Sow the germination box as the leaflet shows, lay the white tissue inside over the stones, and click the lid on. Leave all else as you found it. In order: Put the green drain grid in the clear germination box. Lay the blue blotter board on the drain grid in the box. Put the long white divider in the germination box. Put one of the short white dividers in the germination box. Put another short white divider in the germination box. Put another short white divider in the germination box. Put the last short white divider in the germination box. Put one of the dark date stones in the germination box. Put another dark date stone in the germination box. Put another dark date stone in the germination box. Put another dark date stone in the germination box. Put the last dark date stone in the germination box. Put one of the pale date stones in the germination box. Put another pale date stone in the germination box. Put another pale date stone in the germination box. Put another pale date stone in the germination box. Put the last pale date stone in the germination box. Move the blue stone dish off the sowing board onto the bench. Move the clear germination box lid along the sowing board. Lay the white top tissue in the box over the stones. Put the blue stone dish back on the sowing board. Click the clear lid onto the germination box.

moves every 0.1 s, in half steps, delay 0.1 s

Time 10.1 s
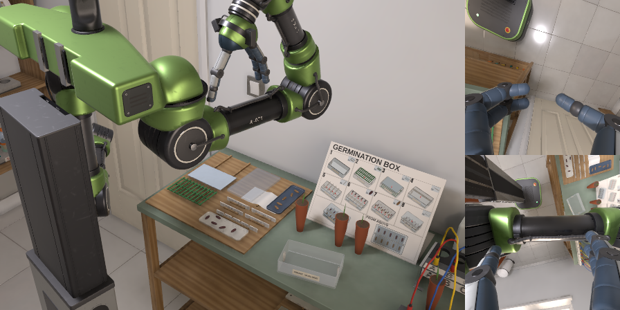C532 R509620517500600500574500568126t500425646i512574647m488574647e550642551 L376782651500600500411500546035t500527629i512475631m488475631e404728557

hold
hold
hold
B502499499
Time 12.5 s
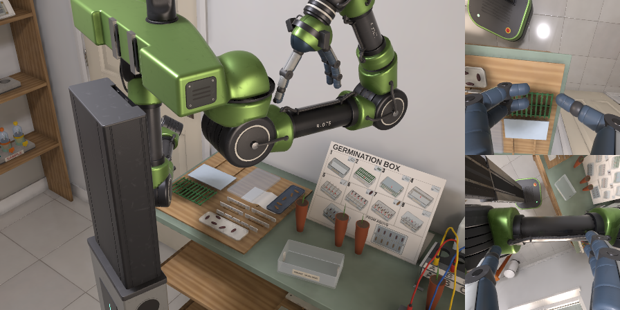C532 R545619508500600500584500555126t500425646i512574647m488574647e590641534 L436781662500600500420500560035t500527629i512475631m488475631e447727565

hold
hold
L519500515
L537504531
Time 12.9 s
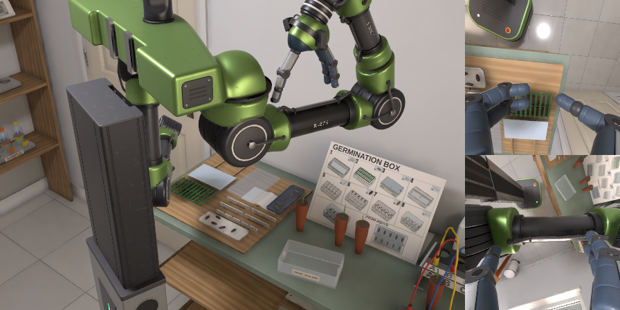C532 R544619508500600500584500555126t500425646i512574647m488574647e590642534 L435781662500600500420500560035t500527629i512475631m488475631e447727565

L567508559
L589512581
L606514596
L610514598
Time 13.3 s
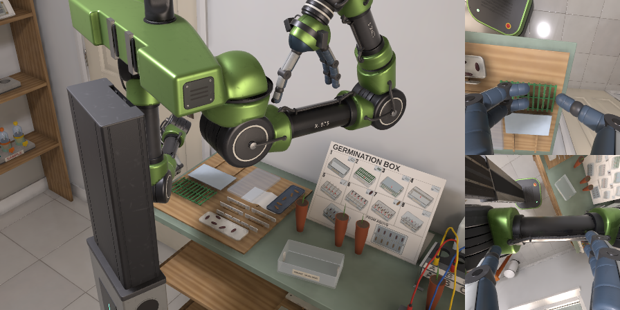C532 R544619508500600500584500555126t500425646i512574647m488574647e590641534 L445783670500600500420500560035t500527629i512475631m488475631e447728573

L595510583
L573506561
L543502535
hold
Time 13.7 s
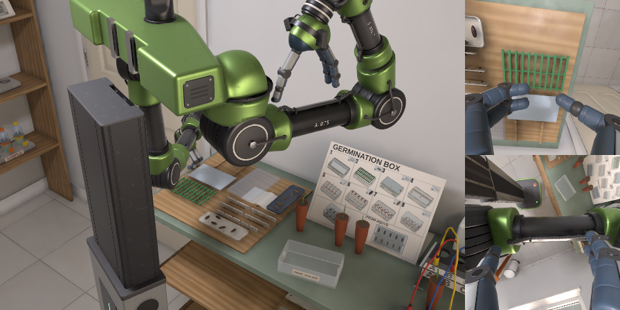C532 R545619508500600500584500555126t500425646i512574647m488574647e590641534 L461785685499600500420500560035t500527629i512475631m488475631e450728591

hold
L498498498500500500500
hold
hold
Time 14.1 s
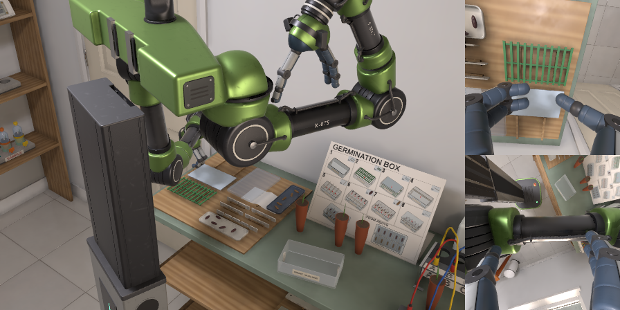C532 R544619508500600500584500555126t500425646i512574647m488574647e590641534 L463785686500600500420500560035t500527629i512475631m488475631e451728593

L500516494
L499534488
L499556482
L498568480
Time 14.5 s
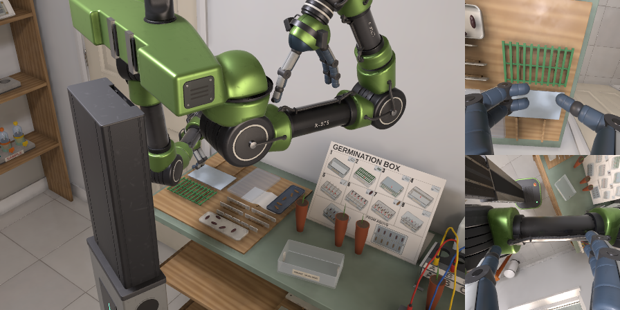C532 R544619508500600500584500555126t500425646i512574647m488574647e590641534 L463787686500600500420500560035t500527629i512475631m488475631e451728593

L498574478
L500576478
L500578478
L500576480
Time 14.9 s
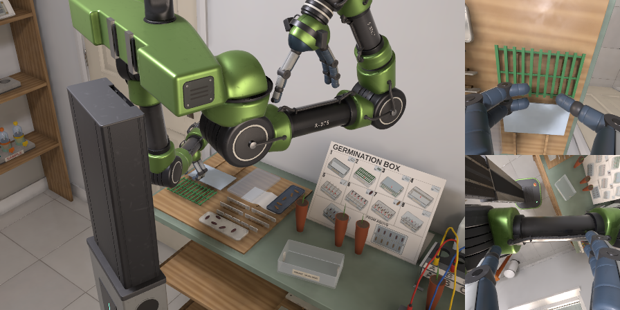C532 R544619508500600500584500555126t500425646i512574647m488574647e590641534 L463801682499600500420500560035t500527629i512475631m488475631e451728591

L501564484
L499550490
L500530496
hold
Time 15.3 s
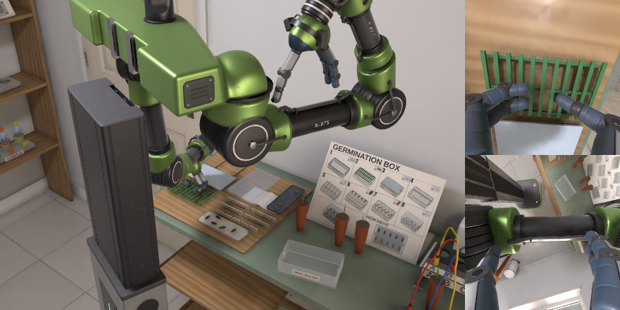C532 R544619508500600500584500555126t500425646i512574647m488574647e590641534 L464811680499600500420500560035t500527629i512475631m488475631e451728592

hold
hold
Lt500496500i500504500m500504500
Li500505500m500505500
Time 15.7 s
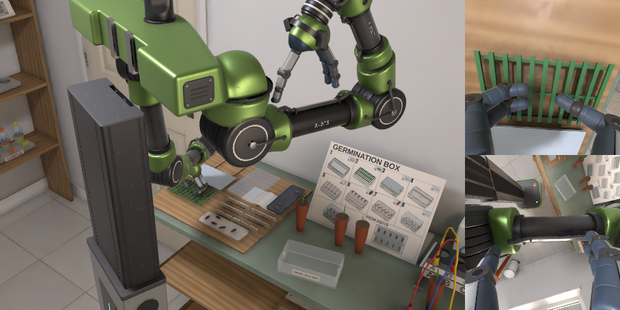C532 R544619508500600500584500555126t500425646i512574647m488574647e590641534 L464812680500600500420500560035t500527629i512475631m488475631e451728593

L498500498t500496500
Lt500496500i500499500m500499500
Lt500496501
Lt500500501i500501499m500501499
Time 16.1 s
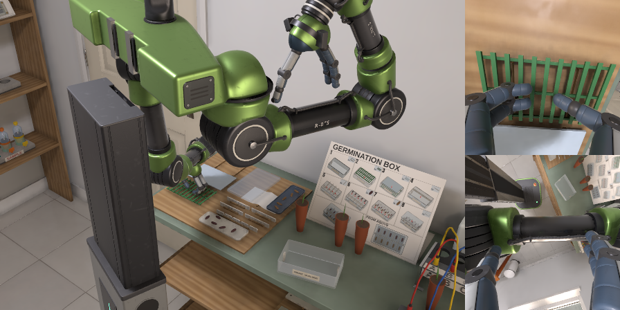C532 R544619508500600500584500555126t500425646i512574647m488574647e590641534 L464812680500600500420500560028t500523629i512477631m488477631e451728592

Lt500499500i500505499m500504499
Lt500498498i500507498m500507498
Lt500496497
Lt500495497i500505498m500505498
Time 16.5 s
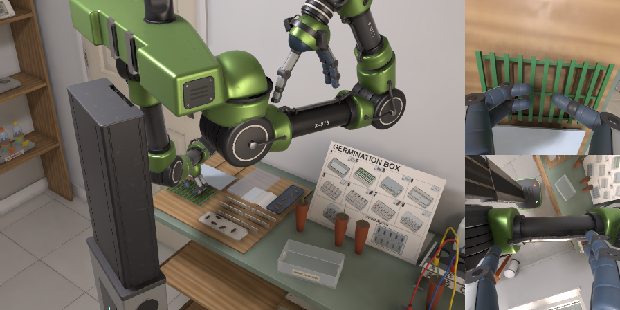C532 R544619508500600500584500555126t500425646i512574647m488574647e590641534 L464812680499600500420499560028t500522629i512477631m488477631e451728592

L498498498
L498484498
L500464498
L506432494500494500500
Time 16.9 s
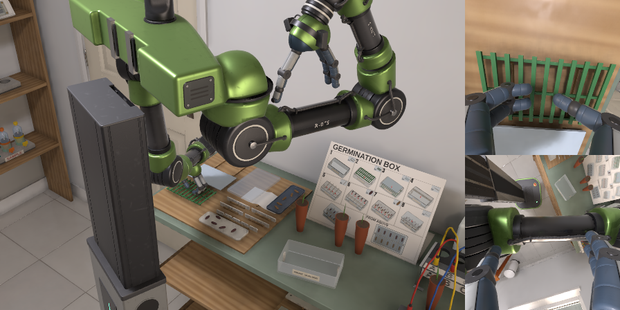C532 R544619508500600500584500555126t500425646i512574647m488574647e590641534 L464811680500600500420500560028t500523629i512478631m488478631e451728592

L517412481500484500500
L544424452500458500500
L572452424500430498500
L595478404498408500500
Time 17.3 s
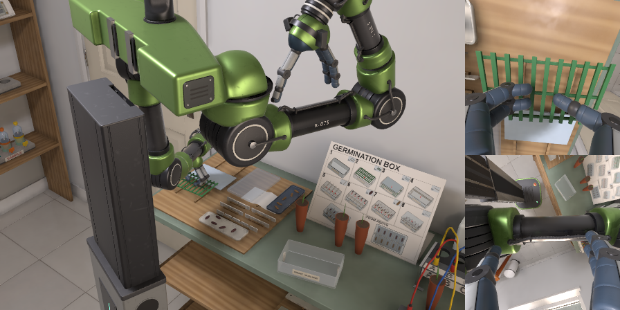C532 R544619508500600500584500555126t500425646i512574647m488574647e590641534 L466800678500600500415500553028t500523629i512478631m488478631e450728589

L602492396500398498500
L604498392505402488500
L604500390514406473500
L602502386517406461500
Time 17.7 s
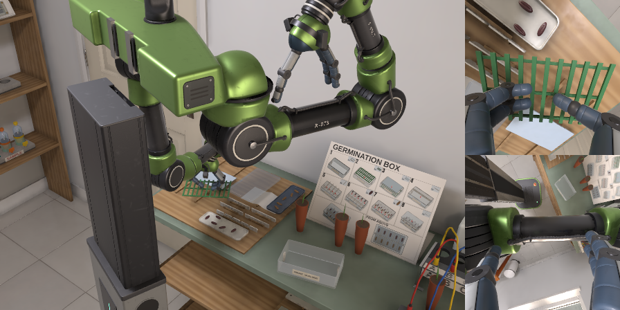C532 R545619508500600500584500555126t500425646i512574647m488574647e590641534 L483798662502600502400502503028t500523629i512478631m488478631e452728588

L598500388517402457500
L583500403507408463500
L568500421496418472500
L557500437488428479500
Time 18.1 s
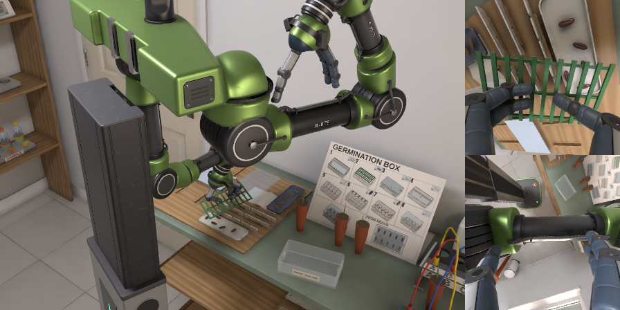C532 R544619508500600500584500555126t500425646i512574647m488574647e590641534 L500798645517597518415524453028t500523629i512478631m488478631e446728580

L558502441485432485500
L573502430475420494500
L590502415464406503500
L603500400457402515500
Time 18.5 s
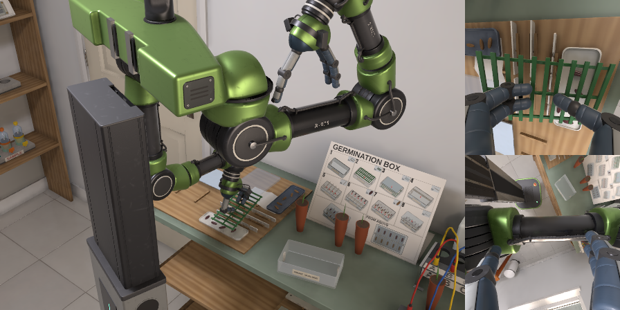C532 R544619508500600500584500555126t500425646i512574647m488574647e590641534 L510798634518596520444527422028t500523629i512478631m488478631e446728580

L608498395456406523500
L608498391465406519500
L608500391479402510500
L606500390490398503500
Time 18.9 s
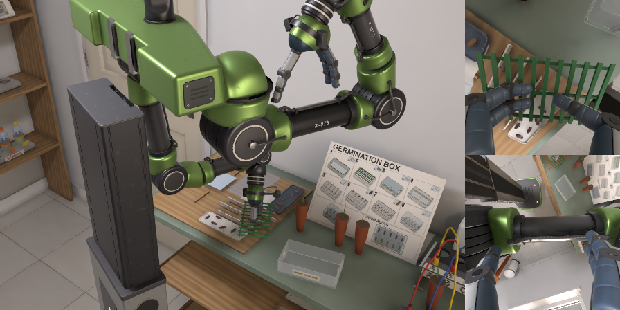C532 R544619508500600500584500555126t500425646i512574647m488574647e590641534 L527798618502600504493504400028t500523629i512478631m488478631e456728587

L606500388496394498500
L606498388498394496500
L604500390498394496500
L600500396498400496500
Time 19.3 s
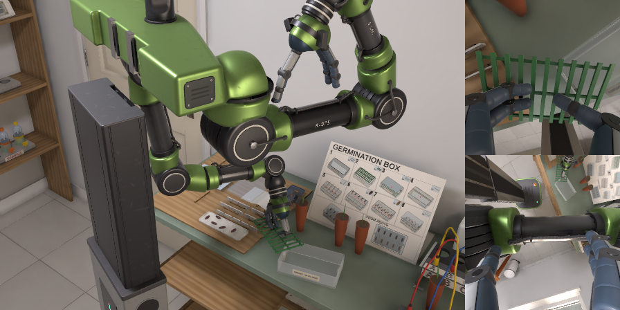C532 R544619508500600500584500555126t500425646i512574647m488574647e590641534 L545798600498600501549502413028t500523629i512478631m488478631e457728585

L593500405498408496500
L576498424500426494500
L556498442500446494500
L531498465500468494500
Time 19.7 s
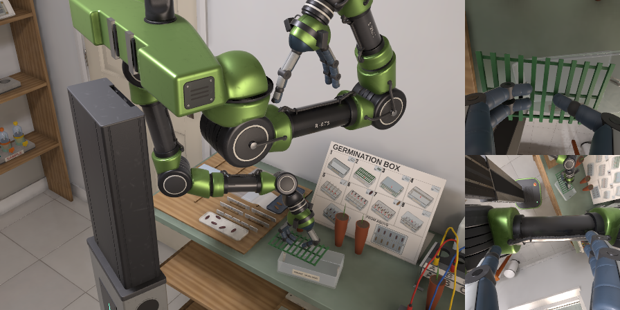C532 R545619508500600500584500555126t500425646i512574647m488574647e590641534 L561799583498600500588502453028t500523629i512478631m488478631e462727583

L515498483
hold
hold
hold
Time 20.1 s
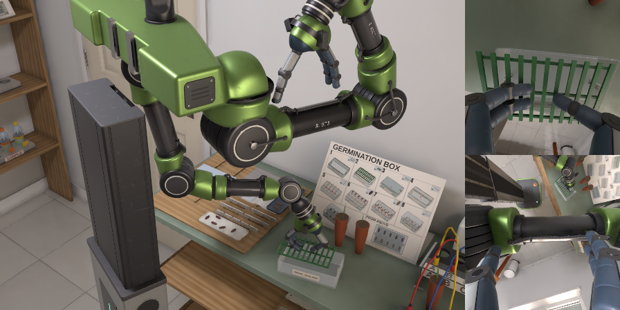C532 R544619507500600500584500555126t500425646i512574647m488574647e590641534 L565799580500600500592500462028t500523629i512478631m488478631e463727582

hold
hold
hold
L494498500
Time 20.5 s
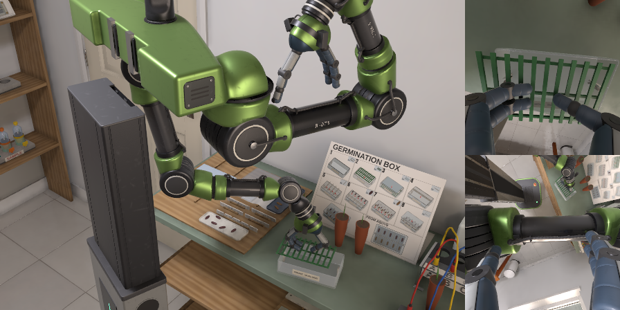C532 R545619508500600500584500555126t500425646i512574647m488574647e590641534 L565799580500600500592500462028t500523629i512478631m488478631e463727582

hold
hold
hold
hold
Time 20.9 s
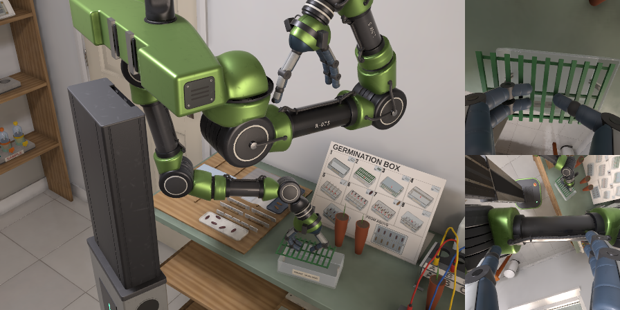C532 R544619508500600500584500555126t500425646i512574647m488574647e590641534 L564799580500600500592500462028t500523629i512478631m488478631e462727582

L512506495
L523516490500498500500
L527528488
L521536490
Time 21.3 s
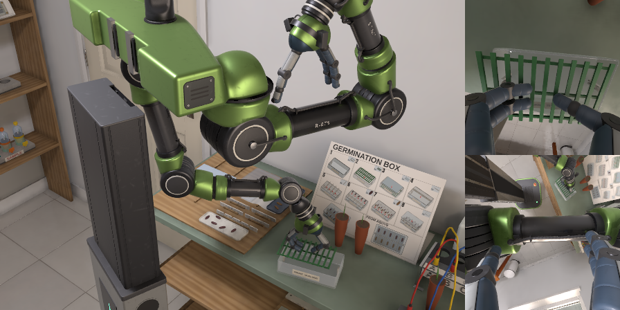C532 R544619508500600500584500555126t500425646i512574647m488574647e590641534 L566800580500600500592500462028t500523629i512478631m488478631e464727582

L512542493
L504544498
L498544498
L496544500
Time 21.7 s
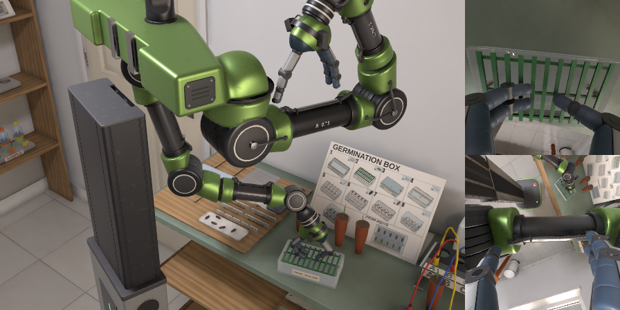C532 R545619508500600500584500555126t500425646i512574647m488574647e590641534 L569806578500600500593500462028t500523629i512478631m488478631e469726582

L498542500
L498538500
L498526500
hold
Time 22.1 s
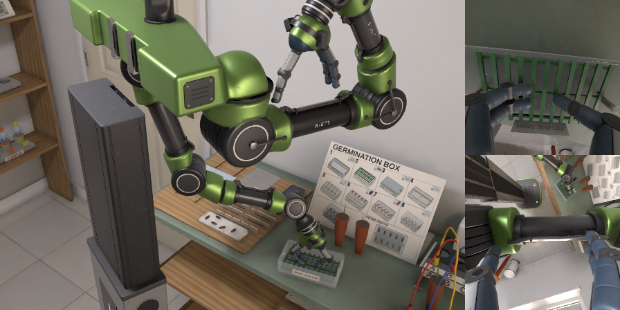C532 R544619508500600500584500555126t500425646i512574647m488574647e590641534 L569814578500600500593500462028t500523629i512478631m488478631e472725582

hold
hold
Lt500496499i500504498m500504498
Lt500499500i500501500m500501500
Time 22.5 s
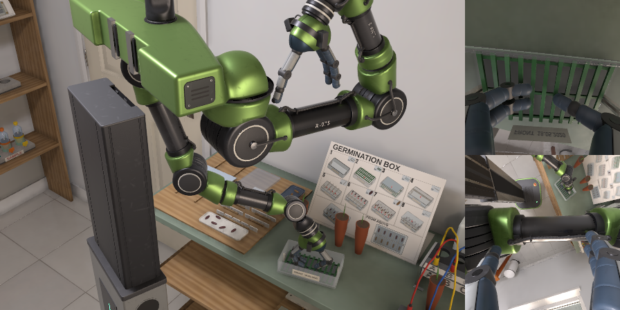C532 R545619508500600500584500555126t500425646i512574647m488574647e590641534 L569815578500600500593500462028t500523629i512478631m488477631e473725582

Lt500501500i500499500m500499500
Lt500502500i500497500m500497500
hold
Lt500502500
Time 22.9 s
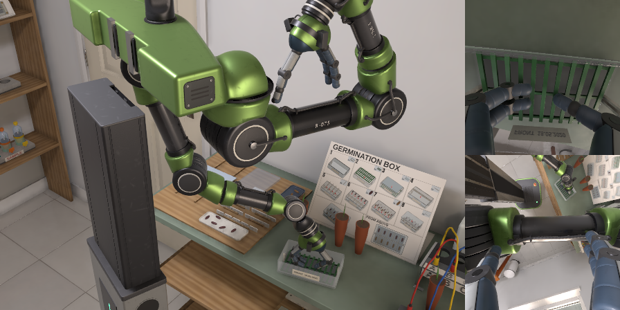C532 R545619508500600500584500555126t500425646i512574647m488574647e590641534 L569815578500600500593500462030t500524629i512476631m488476631e473725582

L498496500
L498484500
L498464500
L498438500
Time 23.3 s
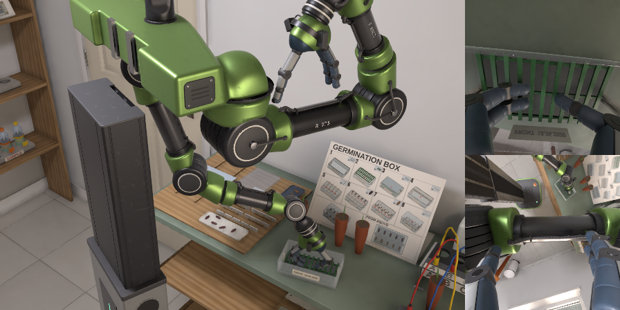C532 R545619508500600500584500555126t500425646i512574647m488574647e590641534 L569815578500600500593500462033t500525629i512475631m488475631e473725582

L498418500t500501501
L498416500
L498428500
L496454500
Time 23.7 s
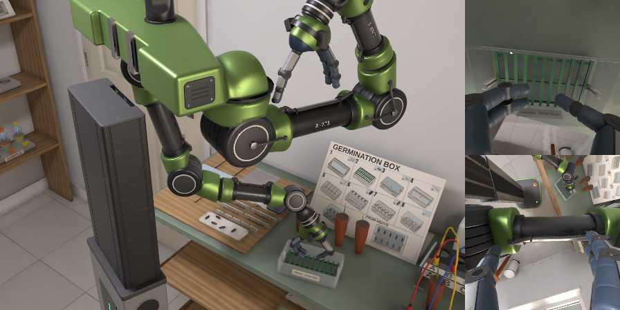C532 R544619508500600500584500555126t500425646i512574647m488574647e590641534 L569802578501600500593499462034t500526629i512475631m488475631e467726582

L498476500
hold
hold
hold
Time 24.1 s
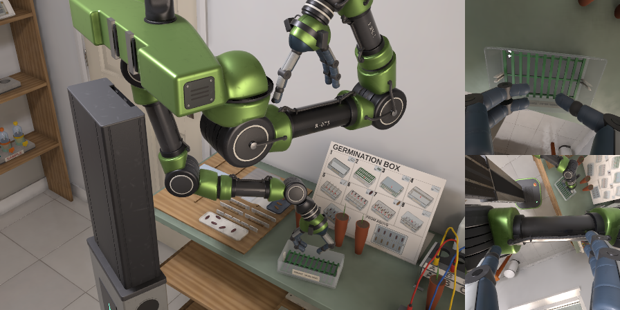C532 R545619508500600500584500555126t500425646i512574647m488574647e590641534 L569798579500600500593500462034t500526630i512475631m488475631e467726582

hold
L483498513500496500500t500504500i500496500m500496500
L464496533500490500500t500512507i500488507m500488507
L437496561500480500500t500519516i500480516m500480516
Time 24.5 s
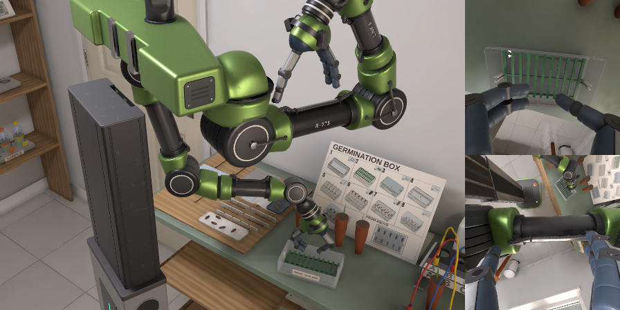C532 R545619508500600500584500555126t500425646i512574647m488574647e590641534 L569798579500600500593500463035t500527630i512474631m488474631e467727582

L414494585500472500500t500523514i500475514m500476514
L398492602502466500500t500527509i500477509m500477509
L388492611502464500500t500522503i500481503m500481503
L384492613502464500500t500517501i500483501m500483501
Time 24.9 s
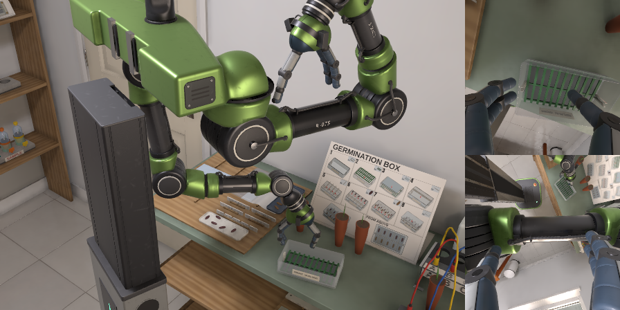C532 R544619508500600500584500555126t500425646i512574647m488574647e590641534 L555797593501600500598499478093t500556645i512446647m488446647e450728582

L383492615500462500500t500509500i500489500
L383492615500462500500
L383492617502462502500
L385492619502462502500
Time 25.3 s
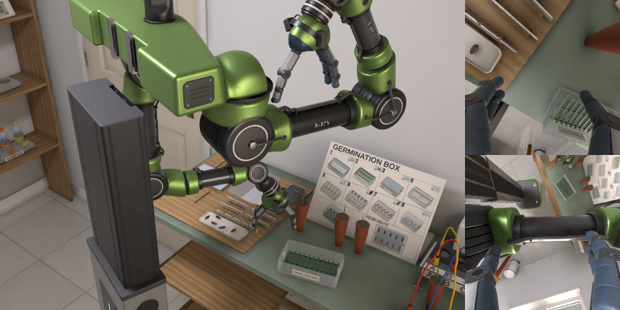C532 R544619508500600500584500555126t500425646i512574647m488574647e590641534 L538796610501600499600499497119t500569646i512432647m488432647e440728578

L389492621502462502500
L393494625502464502500
L396496628502464502500
L400498632502464502500
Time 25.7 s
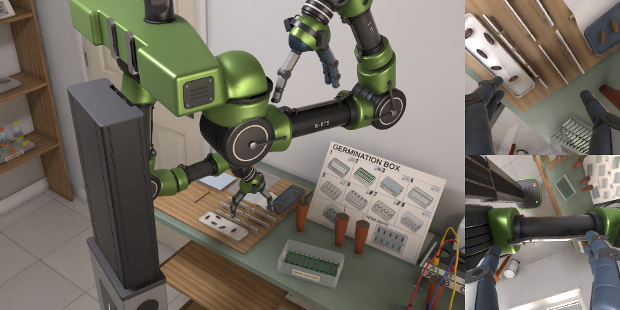C532 R544619508500600500584500555126t500425646i512574647m488574647e590641534 L520795630501600499598499518120t500569646i512432647m488432647e436727572

L404500636502464502500
L408500639502464502500
L413502641502464502500
L417502645502464502500
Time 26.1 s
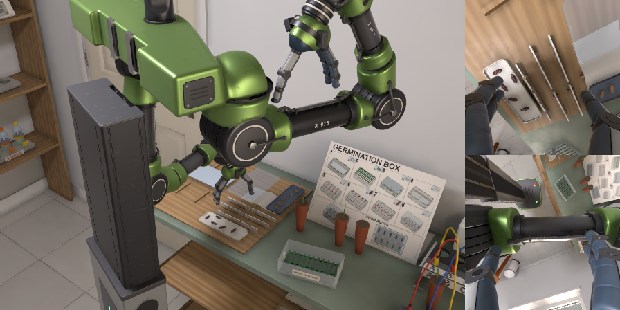C532 R544619508500600500584500555126t500425646i512574647m488574647e590641534 L504794652501600500592499538120t500569646i512432647m488432647e442728572

L417504645500466502500
L419502647500466502500
L419502647502466502500
L419502647502464502500
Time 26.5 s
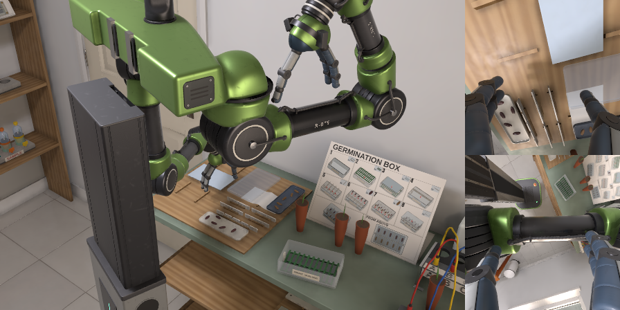C532 R544619508500600500584500555126t500425646i512574647m488574647e590641534 L490795675501600499583500556120t500569646i512432647m488432647e449728584

L419502645502466502500
L423502640502466502500
L428500630502468500500
L442500605502474500500
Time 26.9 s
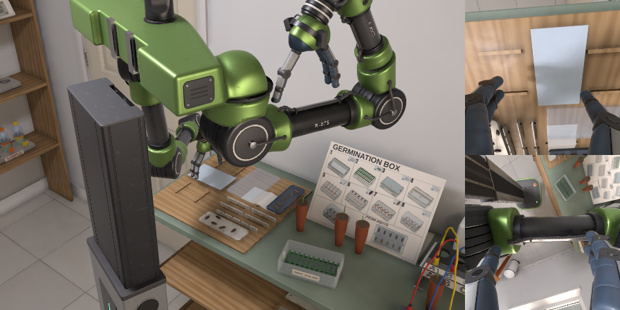C532 R544619508500600500584500555126t500425646i512574647m488574647e590641534 L477796699501600500570500571120t500569646i512432647m488432647e451726603

L456498578502482500500
L475498544502490502500
L487496519
hold
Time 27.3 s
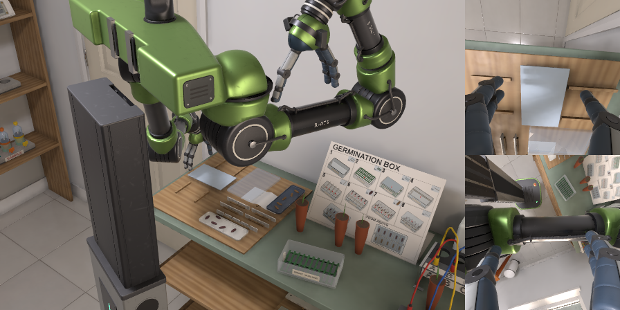C532 R544619508500600500584500555126t500425646i512574647m488574647e590641534 L469797715501600500561499579120t500569646i512432647m488432647e450721617

hold
L500498498500500500500
L500498498
hold
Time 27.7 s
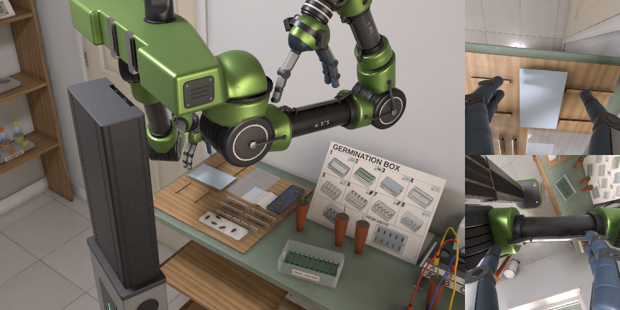C532 R544619508500600500584500555126t500425646i512574647m488574647e590641534 L469796715500600500560500580120t500569646i512432647m488432647e451721617

L500508498
L500526498
L500546498
L500564500
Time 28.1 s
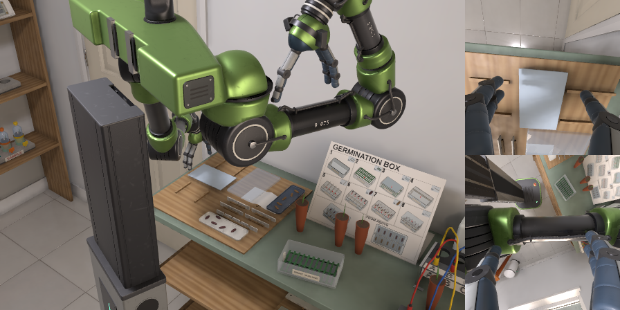C532 R544619508500600500584500555126t500425646i512574647m488574647e590641534 L469798716500600500561500580120t500569646i512432647m488432647e451721617

L498566500500500500500
L498558500
L498540498
L500522498
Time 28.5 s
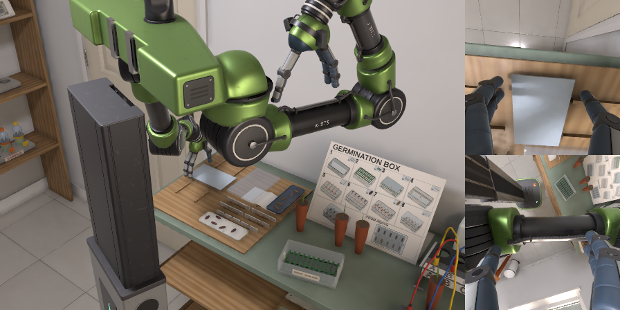C532 R544619508500600500584500555126t500425646i512574647m488574647e590641534 L469808716500600500561500580120t500569646i512432647m488432647e451719622

hold
hold
hold
hold
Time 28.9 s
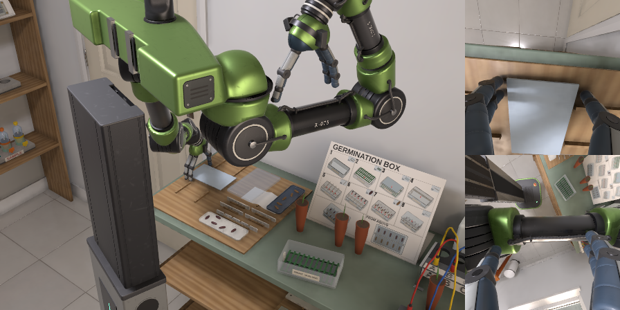C532 R544619508500600500584500555126t500425646i512574647m488574647e590641534 L469812716500600500560500580120t500569646i512432647m488432647e451718624

hold
hold
L500496496
hold
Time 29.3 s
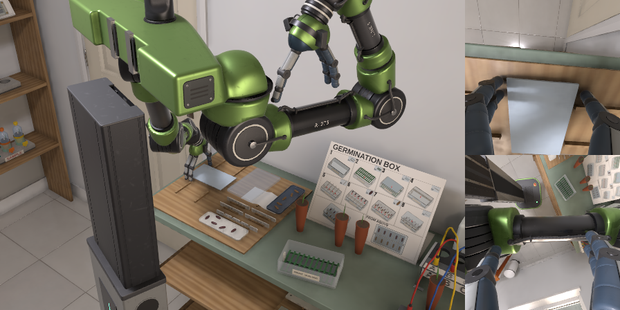C532 R544619508500600500584500555126t500425646i512574647m488574647e590641534 L469812716500600500560500580120t500569646i512432647m488432647e451718624

hold
hold
L500498496t500496500i500503500m500503500
Lt500489500i500511500m500511500
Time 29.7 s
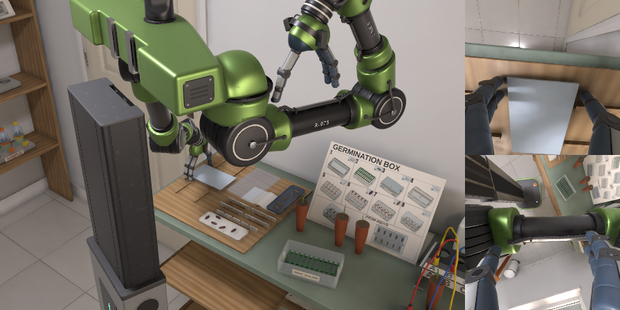C532 R544619508500600500584500555126t500425646i512574647m488574647e590641534 L469811716500600500560500580120t500569646i512432647m488432647e451718624

Lt500489500
Lt500489499i500510499m500510499
L500496498t500498500i500500501m500499500
Lt500492502i500504502m500504502
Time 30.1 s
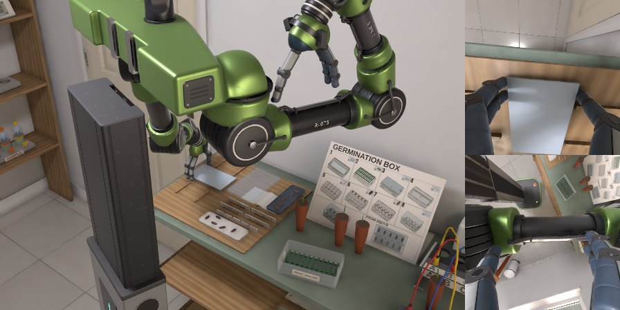C532 R544619508500600500584500555126t500425646i512574647m488574647e590641534 L469811716500600500560500580103t500560645i512441647m488441647e451718624

Lt500486502i500510502m500510502
Lt500485502i500513502m500513502
Lt500485501i500515501m500514501
Lt500485501m500514501
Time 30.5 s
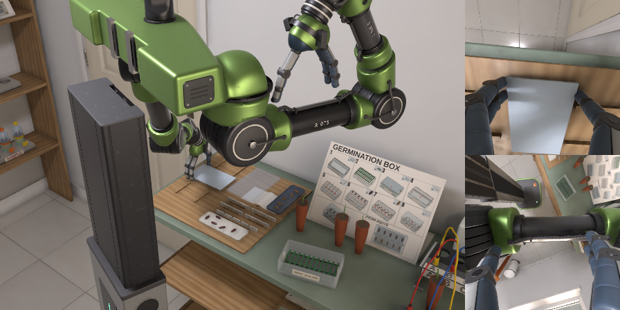C532 R544619508500600500584500555126t500425646i512574647m488574647e590641534 L469811716500600500560500580101t500558646i512440647m488440647e451718623

L500494498
L500480498t500484501
L500458496
L503424492500502500500
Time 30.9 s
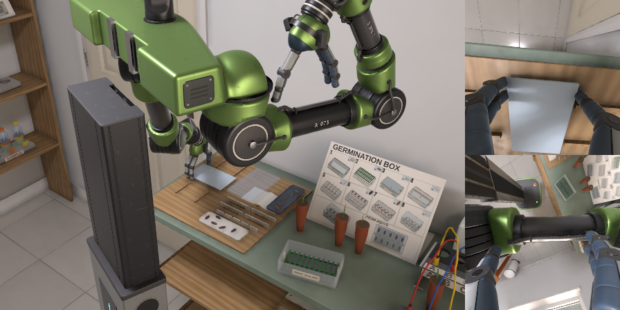C532 R544619508500600500584500555126t500425646i512574647m488574647e590641534 L469811716500600500561500580101t500559646i512441647m488441647e451719623

L510400479500508500500
L534408443500528500500
L559436403498548498500
L578466372498564498500
